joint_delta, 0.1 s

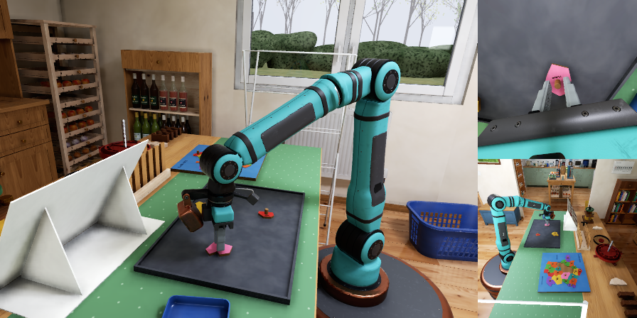R joints -41 3 112 0 65 16, 512 388 34, 0 0 -100, -42 91 0, 24. Camera 349 1089 527, 16 -93 -33, -98 -18 4

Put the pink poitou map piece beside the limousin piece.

R500501502500497500500
